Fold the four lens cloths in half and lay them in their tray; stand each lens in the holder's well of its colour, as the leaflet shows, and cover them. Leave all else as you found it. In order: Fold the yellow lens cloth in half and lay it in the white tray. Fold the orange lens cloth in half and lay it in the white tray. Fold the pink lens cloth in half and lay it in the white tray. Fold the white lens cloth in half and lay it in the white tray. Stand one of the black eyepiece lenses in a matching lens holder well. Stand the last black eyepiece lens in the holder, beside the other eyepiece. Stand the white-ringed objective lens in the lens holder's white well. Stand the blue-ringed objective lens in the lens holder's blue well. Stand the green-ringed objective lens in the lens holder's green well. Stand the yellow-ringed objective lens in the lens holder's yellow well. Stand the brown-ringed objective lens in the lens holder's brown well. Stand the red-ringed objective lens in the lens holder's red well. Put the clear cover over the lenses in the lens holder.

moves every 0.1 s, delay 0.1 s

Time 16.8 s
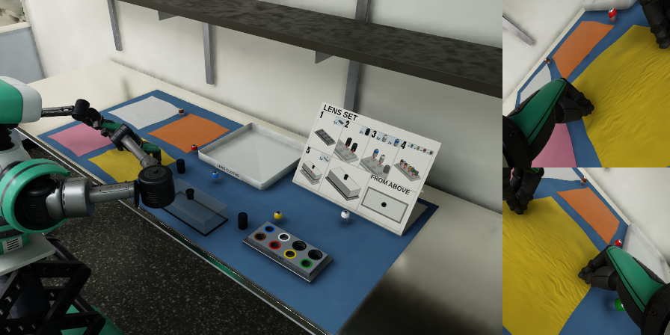C534 R404726584501600501548498588000t513552623i522551626m502548625r488546622l473549609e437677488 L369725618501600501420502440000t514452624i522449626m504452625r488453622l473451610e263689613

Rm502490495
hold
hold
Rm498490495
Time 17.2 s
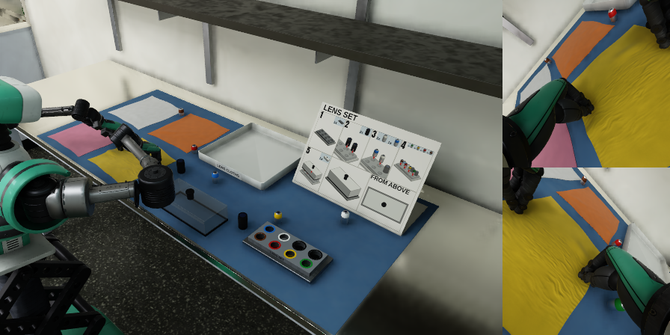C534 R404726584501600501548498588000t516551623i523551626m507548625r488547622l473549609e437677488 L369725618501600501420502440000t514452624i522449626m504452625r488453622l473451610e263689613

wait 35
R498500500 L499500500
R498499500 L499499500
hold
Rt504530483
hold
hold
hold
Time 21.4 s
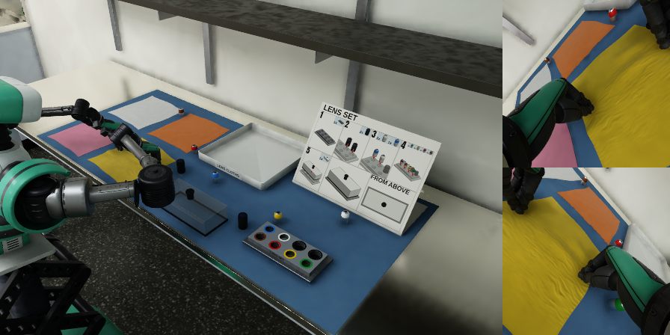C534 R404725584501600501548499588000t516551623i523551626m507548625r488547622l473549609e437677488 L368725618501600501420502440000t514452624i522449626m503452626r488453622l473451610e263689613

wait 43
R500498500 L500498500
R500496500 L500496500
R500494500 L500494500
R500493500 L500493500
R500492500 L500492500
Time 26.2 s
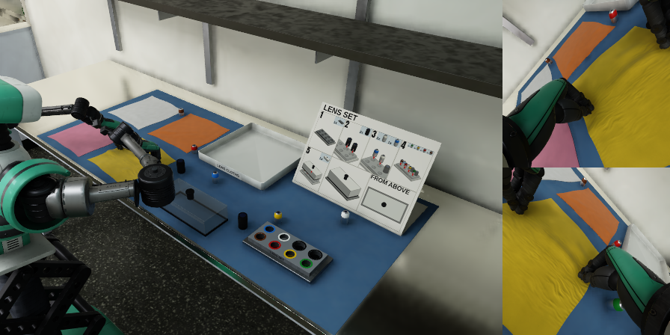C534 R404723584501600501548499588000t516551623i523551626m507548625r488547622l473549609e437676488 L368723618501600501420502440000t514452624i522449626m503452626r488453622l473451610e263688614

R500492500t499495501i498499499m497502500r500504500l500502500 L500491500t501503501i499501500m501498500r500496500l500498500
R499492500t498492500i499500500m496503501l500504500 L499491500t501506500i499500500m500497500l500496500
R499492500t498491500i499500500 L499492500i500501500
R500493500t499494499i500498499 L499494500t500503499
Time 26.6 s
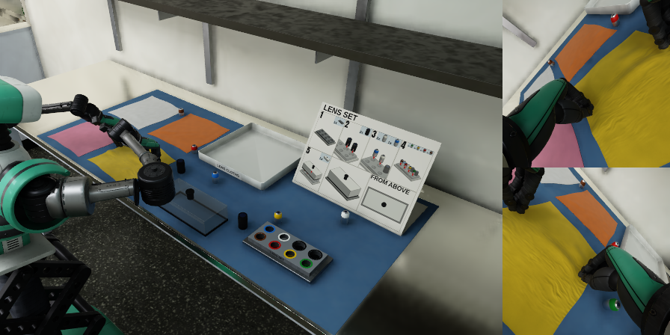C534 R403720584501600501548499588000t514548622i523552626m503548624r488550622l473553609e437675489 L368719618501600501420502440000t514457624i522448626m504449625r488449622l473447610e264687614

R500495500 L500495500t500499499i500503499m499500500
Rt499498500i500498500m499503502 Lt500497499m500501500
Rt499497500i500499500m499504502 Lt501496499
Lt501497499
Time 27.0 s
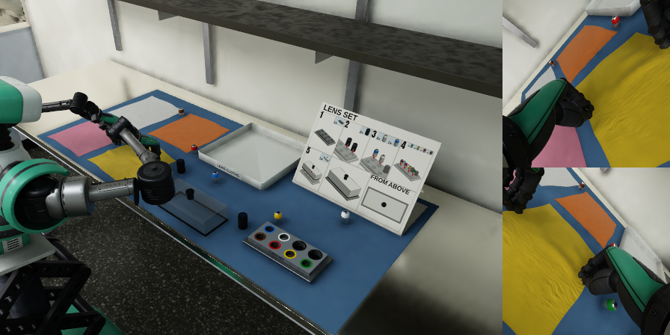C534 R404719584501600501548499588000t514548621i523551626m503547624r488550622l473553609e437674489 L368718618501600501420502440000t513458624i522450626m503449626r488449622l473447610e264687614

Rm499504502
Ri500501500
hold
Lm500501499
Rm499502501
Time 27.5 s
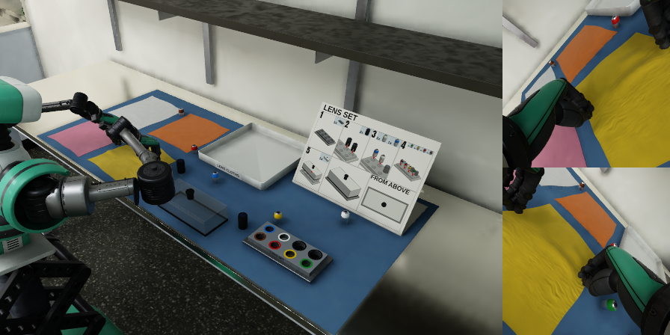C534 R404719584501600501548499588000t513547620i523552626m502550626r488551622l473553609e437674489 L368718618501600501420502440000t513458624i522450625m503450625r488449622l473447610e264687614

hold
Ri500499500
hold
hold
Rm501500500
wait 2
Rt500500501
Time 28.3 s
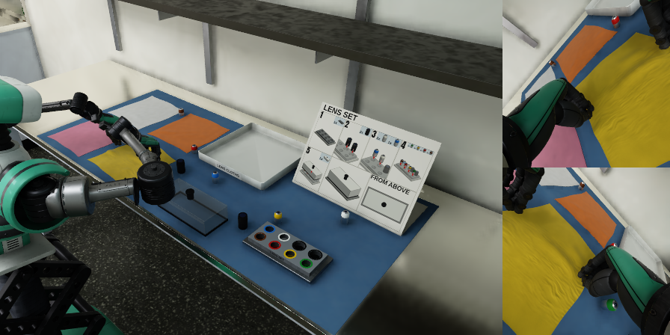C534 R404719584501600501548499588000t513546621i524551626m503551626r488551622l473553609e437674489 L368718618501600501420502440000t513458624i522450625m503450625r488449622l473447610e264687614

Ri499499500
Rm500499499
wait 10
Li501499500
hold
Rm501498499
hold
hold
hold
Ri500499500
hold
hold
hold
hold
hold
hold
Ri499498499
Lt501497499
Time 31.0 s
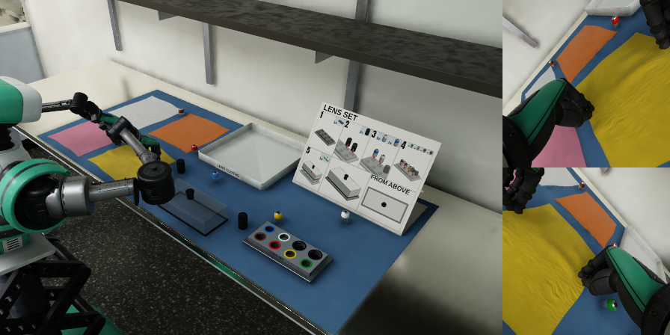C534 R404719584501600501548499588000t513546622i523551626m503551626r488551622l473553609e437674489 L368718618501600501420502440000t513458624i522451625m503450625r488449622l473447610e264687614

hold
hold
hold
hold
Rm500499500
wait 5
Rm500498499
hold
hold
R499499499i501499500 Lt500497499i501496501
R498499499t500491502i501506502m500506501r499508502l498507502 L500500499t500506501i501490503m500493502r499492502l498493501
Rt499470505i502526504m499527504r499524505l496527502 Lt500529503i503470504m498471505r499476505l496477502
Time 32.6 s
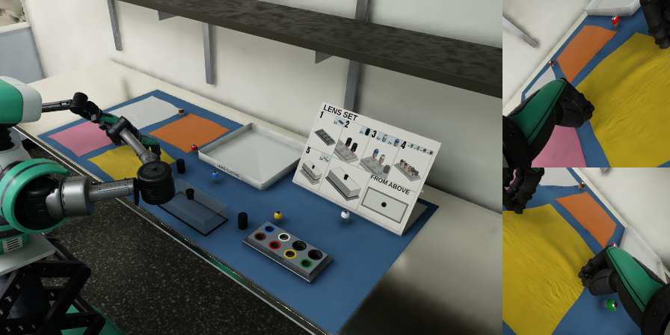C534 R403719584501600501548499588000t513546622i523552626m502551626r488551622l473553609e437674489 L368718618501600501420502440000t513458624i523450625m503450625r488449622l473447610e264687614

R499500500t497447501i501547500m500549501r499547501l498540497 Lt501547500i501454501m500451501r499454502l498457496
R500503500t501453498i499541497r500546497l501535494 L500502500t501547497i500458498m501460499r501454497l501460492
R500506500t502469495i497524496m502523497r501530495 L500505500i498474496
R500508500t503487497i497513496m502512496r501513497l502512494 L500508500t501512497i498484495m501488497l502489494
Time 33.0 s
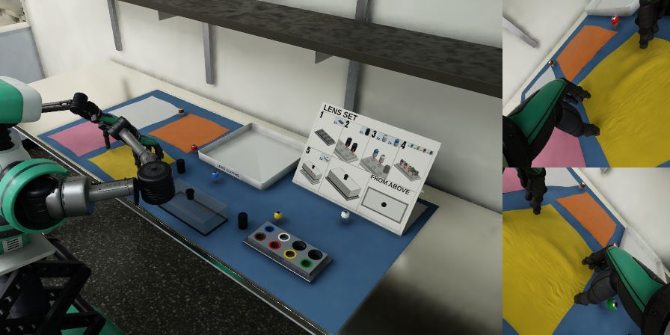C534 R403720584501600501548499588087t512494624i524595627m502597628r487600624l470595607e437675489 L368719618501600501420502440088t514507624i524405627m503403628r487400624l471402606e264687614

R500508500t501496499m501507498r501504499l501508496 L500508500l501496498
R500508500 L500509500l500498499
R500508499 L500508500i499495498
R499507499t501500501l500502499 L500507500
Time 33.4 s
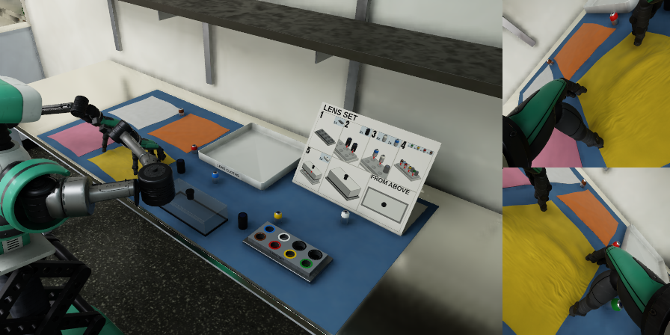C534 R403723584501600501548499588096t514487622i521601626m504606626r488607622l472603603e437676489 L368723618501600501420501440096t515513623i522398625m504394625r488394622l472396603e263689614

R500506500 L500506500
R500505500t501501501 L500505499l500498499
R500504500 L500503499
L500501500
